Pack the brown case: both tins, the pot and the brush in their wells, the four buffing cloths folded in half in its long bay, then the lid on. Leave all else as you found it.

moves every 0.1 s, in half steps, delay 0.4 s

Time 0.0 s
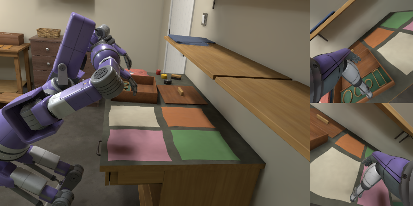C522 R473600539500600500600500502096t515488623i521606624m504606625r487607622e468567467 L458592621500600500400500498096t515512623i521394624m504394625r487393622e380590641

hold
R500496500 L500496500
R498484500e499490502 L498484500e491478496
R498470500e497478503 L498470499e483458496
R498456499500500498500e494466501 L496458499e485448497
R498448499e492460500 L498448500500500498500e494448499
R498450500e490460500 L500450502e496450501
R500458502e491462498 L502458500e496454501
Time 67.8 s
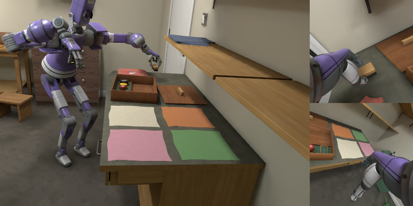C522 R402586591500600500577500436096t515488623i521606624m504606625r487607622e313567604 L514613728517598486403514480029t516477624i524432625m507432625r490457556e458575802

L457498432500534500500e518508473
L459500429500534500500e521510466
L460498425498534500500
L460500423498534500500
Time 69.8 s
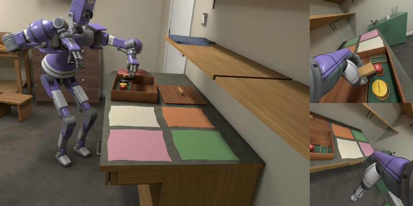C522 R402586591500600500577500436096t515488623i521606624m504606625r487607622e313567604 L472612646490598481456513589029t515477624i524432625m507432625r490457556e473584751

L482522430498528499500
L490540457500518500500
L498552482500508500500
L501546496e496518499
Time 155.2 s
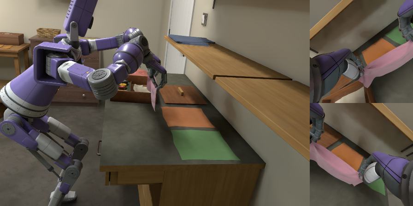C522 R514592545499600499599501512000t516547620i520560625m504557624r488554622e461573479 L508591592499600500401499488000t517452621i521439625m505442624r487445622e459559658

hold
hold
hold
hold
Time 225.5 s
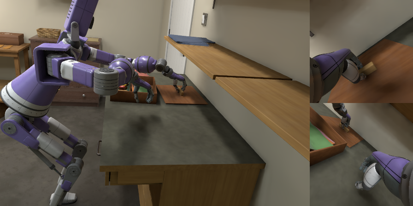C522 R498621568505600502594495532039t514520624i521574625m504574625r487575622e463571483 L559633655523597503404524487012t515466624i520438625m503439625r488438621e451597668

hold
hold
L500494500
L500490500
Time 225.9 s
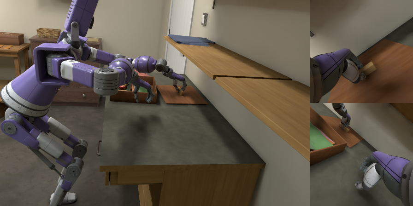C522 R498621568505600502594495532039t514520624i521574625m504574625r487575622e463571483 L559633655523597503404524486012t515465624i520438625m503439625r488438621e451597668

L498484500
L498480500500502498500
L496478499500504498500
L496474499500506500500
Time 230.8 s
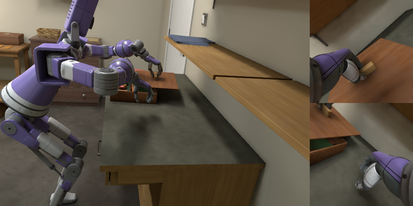C522 R498621568505600502594495532039t514520624i521574625m504574625r487575622e463571483 L513609652517598499402517509012t515466624i519439625m503440625r487440621e421587696

L494496499i496515494r500507498
L498498499
Lt505461480r501508497
Li498517493
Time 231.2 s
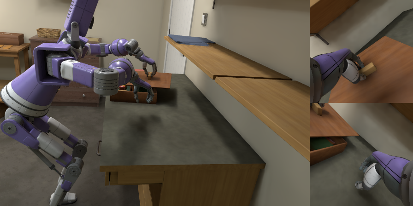C522 R498621568505600502594495532039t514520624i521574625m504574625r487575622e463571483 L505609651517599498402517509012t513467624i525441624m503439625r487438622e415585699

B499500500
L500496500 B490499500
B476497500
B461496500
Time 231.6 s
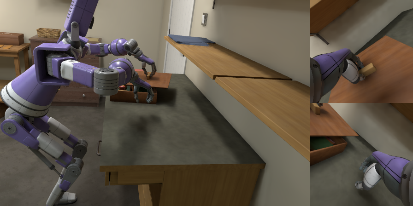C522 R498621568505600502594495532039t514520624i521574625m504574625r487575622e463571483 L504609651516599498402517509012t511466624i522440625m503439625r486438622e414585699

Lt506461480m501513494 B454496500
B456496500
B469497500
B486499500
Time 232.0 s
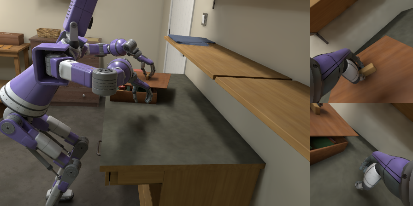C522 R496621567504600501594495532039t514520624i521574625m504574625r487575622e459571482 L502610651516599498402516509012t511466624i523440625m503439625r487438622e410585698

Lt507461480
hold
hold
hold
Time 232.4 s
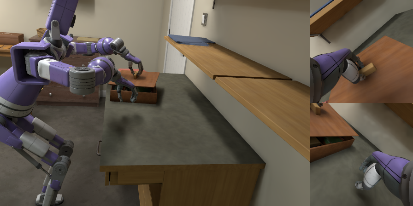C522 R475620563505600502594494532040t514520624i521574625m504574625r487575622e442571478 L481609646517599498402517509012t512467624i523440625m503439625r487438622e393585695

hold
hold
hold
Lt506460479i497519492r500505498
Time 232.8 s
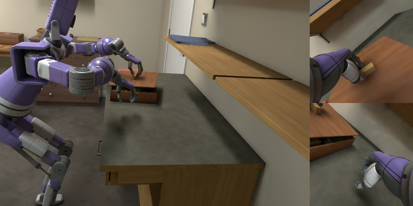C522 R476621563505600501594495532040t514520624i521574625m504574625r487575622e441571478 L482609646516599498402516509012t513467624i523440625m503440625r487439621e393585695

hold
hold
hold
hold
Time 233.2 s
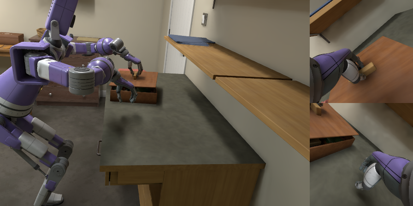C522 R476621563505600502594495532040t514520624i521574625m504574625r487575622e441571478 L482609646516599498402517509012t514467624i523440625m503440625r487440621e392585695

hold
hold
hold
hold
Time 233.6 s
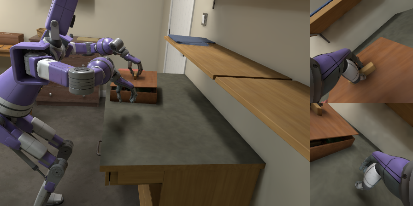C522 R476621563505600502594495532040t514520624i521574625m504574625r487575622e441571478 L482609646516599498402517509012t514466624i522439625m503440625r487441621e392585695

hold
hold
hold
Lt507461479r501504499
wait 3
Li498521491m502512494
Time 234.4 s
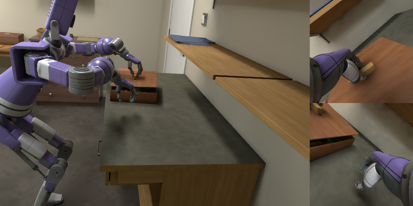C522 R476621563505600502594495532040t514520624i521574625m504574625r487575622e441571478 L482609646516599498402517509012t514466624i522439625m503440625r487441621e392585695

hold
hold
hold
L498504499500502502500
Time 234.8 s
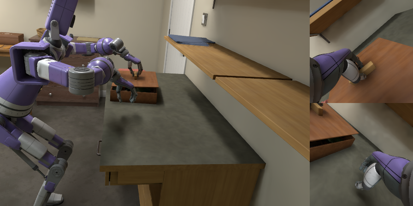C522 R476621563505600502594495532040t514520624i521574625m504574625r487575622e441571478 L482609646516599498402517509012t516466624i522438625m503440625r487441621e392585695

L498512499499502504500t501462480i502523491
L498516499499502506500
L498516500499502504500
L498514500
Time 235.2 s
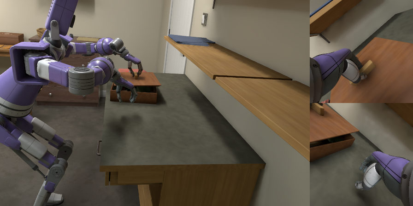C522 R476621563505600502594495532040t514520624i521574625m504574625r487575622e441571478 L482609646516599498402517509011t518465624i518438625m505440624r487443620e392585695

L498512500
L498510500
L498508500
L498510500
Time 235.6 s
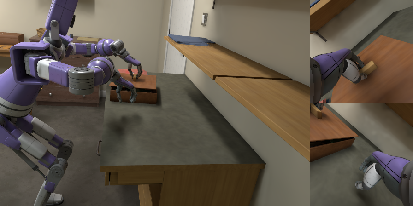C522 R476621563505600502594495532040t514520624i521574625m504574625r487575622e441571478 L481612646513599498401513510011t519466624i525439625m505440624r487441621e393586694

L498510500t499461479r501504498
hold
hold
L500506502500500502500
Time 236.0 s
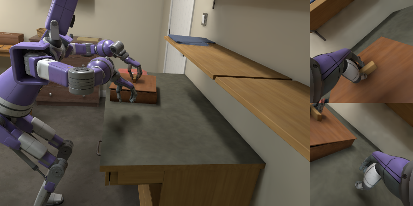C522 R476621563505600502594495532040t514520624i521574625m504574625r487575622e441571478 L481615646513599497401513510011t519466624i526439625m505440624r487441621e392587694

L500502502500498502500
L499502502500496500500
L499502502500496500500i493523490m499511495
L499502502500496500500
L500502502500496500500
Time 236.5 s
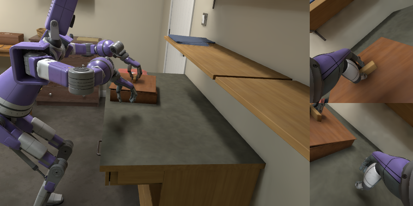C522 R476621563505600502594495532040t514520624i521574625m504574625r487575622e441571478 L481615646513599497401513510011t519466624i526439625m505440624r488441621e392587694

L500502502500496500500t501462480i504520492m501513494
L500500502500494500500
L500500502500494498500
L500502500500496498500
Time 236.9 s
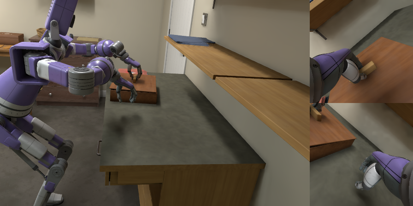C522 R476621563505600502594495532040t514520624i521574625m504574625r487575622e441571478 L481615646513599498401513507011t516466624i516439625m504440624r488440621e393587694

hold
L500502500500498500500
hold
hold
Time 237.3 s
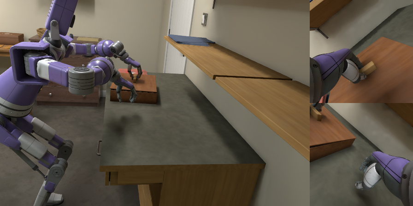C522 R476621563505600502594495532040t514520624i521574625m504574625r487575622e441571478 L481615646513599498401513504011t516466624i520439625m505439625r488440621e393587694

hold
L500502500500498500500
hold
hold
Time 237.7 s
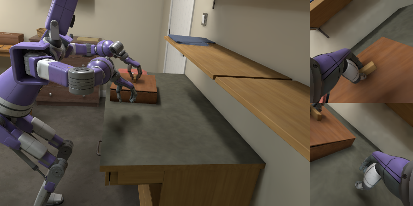C522 R476621563505600502594495532040t514520624i521574625m504574625r487575622e441571478 L481615646513599499401513503011t516466624i520439625m505439625r488440621e393587694

L500494498500498498500
Lt500462480i500521491
L500494500500498500500
hold
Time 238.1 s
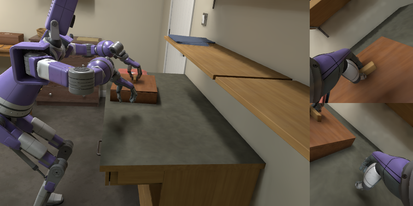C522 R476621563505600502594495532040t514520624i521574625m504574625r487575622e441571478 L481616646513599499401513502011t516466624i520439625m505439625r488440621e393587694

L500496500500498500500
hold
hold
L500498500
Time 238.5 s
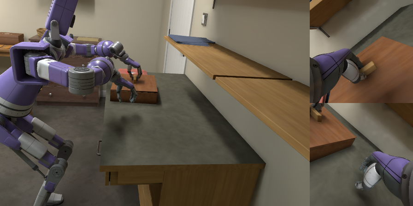C522 R476621563505600502594495532040t514520624i521574625m504574625r487575622e441571478 L481615646513599499401513501011t516466624i521439625m505439625r488440621e393587694

L500500500
L500502500
L500502500
L498502500
L498502500
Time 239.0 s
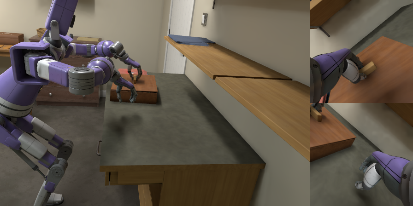C522 R476621563505600502594495532040t514520624i521574625m504574625r487575622e441571478 L481615646513599499401513500011t516466624i522439625m505439625r488440621e393588694

L500502500500500502500
L500504500
L500506500
L498508500
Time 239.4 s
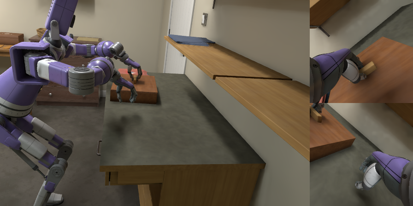C522 R476621563505600502594495532040t514520624i521574625m504574625r487575622e441571478 L481616646513599499401513500011t516466624i522439625m505439625r488440621e393588694

hold
hold
hold
L500510500
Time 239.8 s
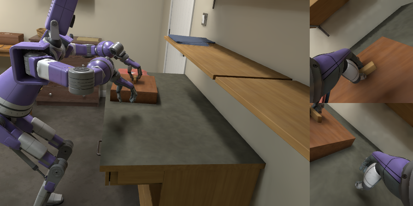C522 R476621563505600502594495532040t514520624i521574625m504574625r487575622e441571478 L481617646512599499401512500011t516466624i522439625m505439625r488440621e394588694

L500512500
L500514500
L500516500
L498518500
L498520500
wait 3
L498514500t500461478i498522490
L498508500
